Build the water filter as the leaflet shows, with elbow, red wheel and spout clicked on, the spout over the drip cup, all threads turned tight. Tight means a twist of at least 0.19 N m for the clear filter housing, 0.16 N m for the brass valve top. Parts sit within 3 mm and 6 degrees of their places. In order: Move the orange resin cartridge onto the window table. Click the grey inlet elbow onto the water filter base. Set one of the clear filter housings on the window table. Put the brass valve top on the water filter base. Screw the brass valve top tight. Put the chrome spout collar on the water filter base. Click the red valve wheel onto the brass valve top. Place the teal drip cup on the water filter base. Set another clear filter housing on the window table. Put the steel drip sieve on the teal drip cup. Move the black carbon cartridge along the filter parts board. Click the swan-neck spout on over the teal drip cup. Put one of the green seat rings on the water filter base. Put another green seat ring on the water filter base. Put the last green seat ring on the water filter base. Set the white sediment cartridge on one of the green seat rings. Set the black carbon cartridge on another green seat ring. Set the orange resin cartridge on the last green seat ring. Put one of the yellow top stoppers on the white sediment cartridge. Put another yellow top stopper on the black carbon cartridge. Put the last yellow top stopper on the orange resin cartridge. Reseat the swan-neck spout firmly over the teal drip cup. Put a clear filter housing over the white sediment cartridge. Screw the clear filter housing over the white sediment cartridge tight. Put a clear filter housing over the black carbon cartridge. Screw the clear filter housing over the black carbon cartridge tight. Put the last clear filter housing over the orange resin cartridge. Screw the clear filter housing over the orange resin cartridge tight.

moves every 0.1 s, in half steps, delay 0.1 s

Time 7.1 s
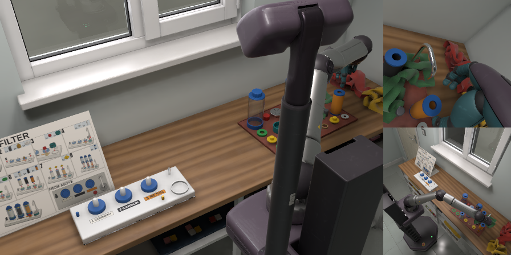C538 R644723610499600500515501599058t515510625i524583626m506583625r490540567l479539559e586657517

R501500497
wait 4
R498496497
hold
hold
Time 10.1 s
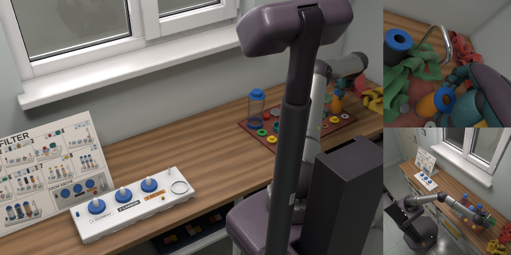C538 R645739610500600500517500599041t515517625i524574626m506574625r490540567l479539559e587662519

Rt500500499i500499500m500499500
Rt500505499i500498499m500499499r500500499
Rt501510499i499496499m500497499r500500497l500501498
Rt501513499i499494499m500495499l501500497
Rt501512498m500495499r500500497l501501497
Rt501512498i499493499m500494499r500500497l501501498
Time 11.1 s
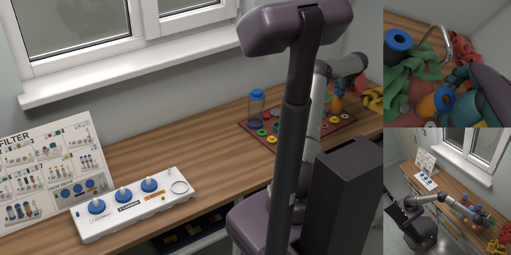C538 R645739610501600500516500599039t515519624i524573626m506573625r490540560l479540554e587662519

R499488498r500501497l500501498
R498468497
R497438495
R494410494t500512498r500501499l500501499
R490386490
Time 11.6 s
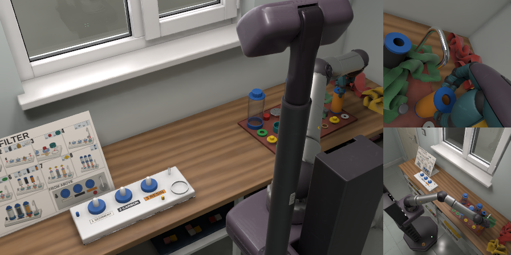C538 R645735610500600500516500599039t515519624i524573626m506573625r490541557l478541552e586661519

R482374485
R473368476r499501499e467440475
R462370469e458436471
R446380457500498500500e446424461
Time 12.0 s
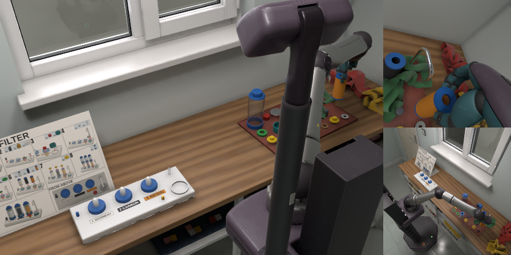C538 R642715608501600500517500599039t515519624i524573626m506573625r490542557l478542551e583651515

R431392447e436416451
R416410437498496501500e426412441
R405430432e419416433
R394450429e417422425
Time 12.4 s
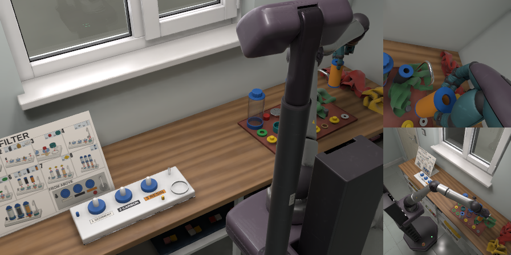C538 R632696600501600500515499599039t515519624i524573626m506573625r490542556l478542551e572637506

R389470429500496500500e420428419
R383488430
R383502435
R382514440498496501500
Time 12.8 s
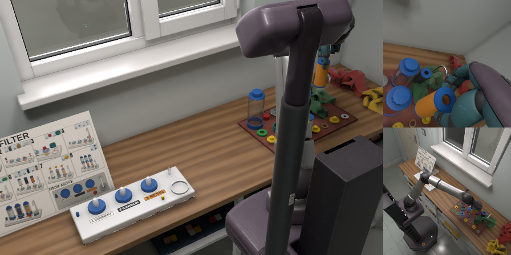C538 R613690589501600501514499599039t515519624i524573626m506573625r490542556l478542551e558624493

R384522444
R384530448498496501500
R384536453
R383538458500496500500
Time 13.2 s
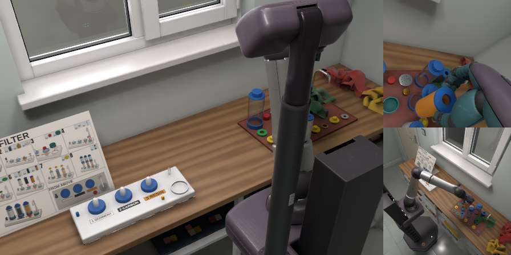C538 R593694579500600500512500599039t515519624i524573626m506573625r490542556l478542551e550616478

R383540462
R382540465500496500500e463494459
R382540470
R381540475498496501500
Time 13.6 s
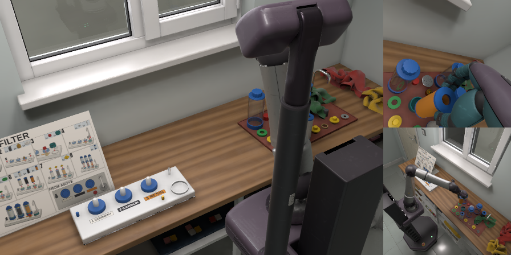C538 R570702572500600500510500600039t515519624i524573626m506573625r490542556l478542551e542614467

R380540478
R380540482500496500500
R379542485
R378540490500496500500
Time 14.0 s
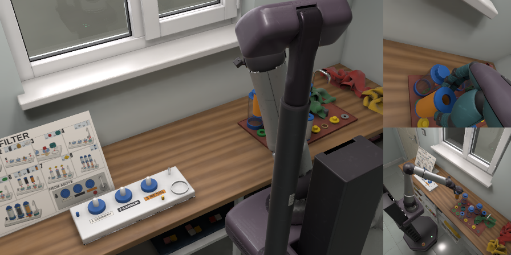C538 R549709568500600500508500600039t515519624i524573626m506573625r490542556l478542551e534615464

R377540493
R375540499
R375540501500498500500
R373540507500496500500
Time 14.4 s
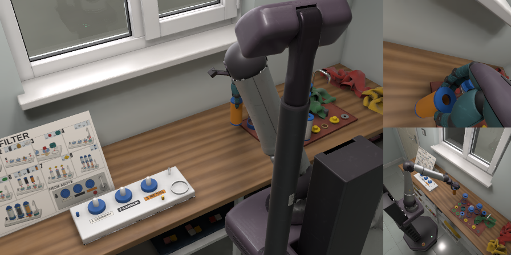C538 R531716567501600500506500600039t515519624i524573626m506573625r490542556l478542551e525619464

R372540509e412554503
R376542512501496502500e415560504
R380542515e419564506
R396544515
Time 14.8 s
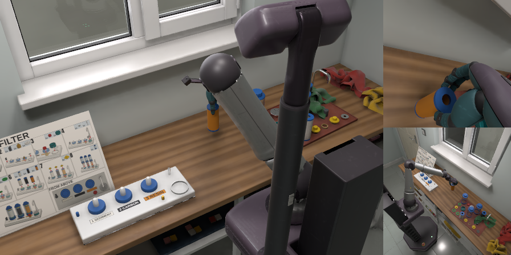C538 R508723569501600500505500600039t515519624i524573626m506573625r490542556l478542551e510627464

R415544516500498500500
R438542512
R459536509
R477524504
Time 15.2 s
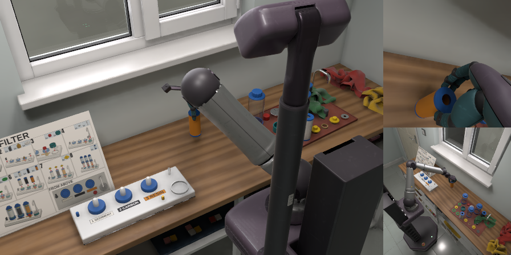C538 R492731571501600500503500600039t515519624i524573626m506573625r490542556l478542551e500637466

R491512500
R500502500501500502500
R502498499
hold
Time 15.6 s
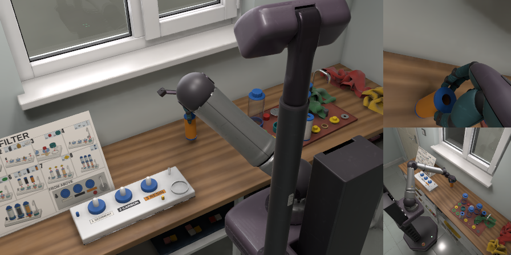C538 R489734572501600500503500600039t515519624i524573626m506573625r490542556l478542551e497640467

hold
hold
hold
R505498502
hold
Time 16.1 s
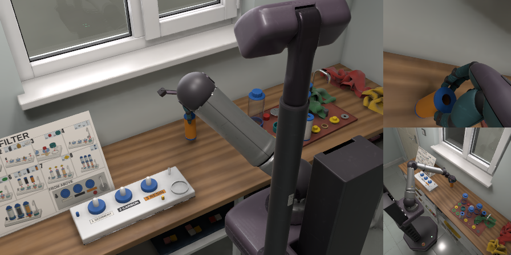C538 R489734572501600500503500600039t515519624i524573626m506573625r490542556l478542551e497640467

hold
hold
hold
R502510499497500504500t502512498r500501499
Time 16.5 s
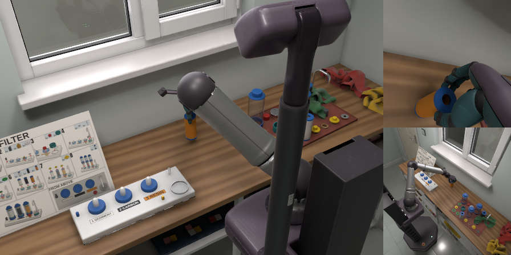C538 R489735572500600500503500600039t515519624i524573626m506573625r490542556l478542551e498640467

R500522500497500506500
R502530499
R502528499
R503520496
